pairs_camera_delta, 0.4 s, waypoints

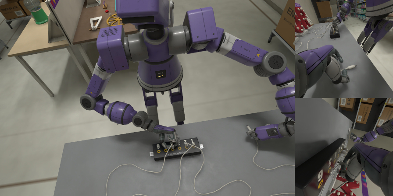R 132 250 907, 36 90 -25, 93 -34 10, 2, tips 19 34 107, 19 56 108, 7 45 64, -10 43 57. L 550 170 941, 4 21 98, 97 -26 2, 16, tips 17 -25 107, 17 -69 108, 6 -43 74, -10 -40 66. Base. Camera 941, -15 -62 -77

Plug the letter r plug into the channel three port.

R: position x=+1 y=+8 z=+10 rotation rx=+0.1 ry=-0.1 rz=+0.1 grip=-1 thumb thumb_x=+0 thumb_y=+5 thumb_z=-2 index index_x=+1 index_y=-5 index_z=-2 middle middle_x=+0 middle_y=+0 middle_z=+0 ring ring_x=+0 ring_y=+0 ring_z=+0 | L: position x=+0 y=+0 z=+0 grip=+1 thumb thumb_x=+0 thumb_y=+0 thumb_z=+0 index index_x=+0 index_y=+0 index_z=+0 middle middle_x=+0 middle_y=+0 middle_z=+0 ring ring_x=+0 ring_y=+0 ring_z=-1
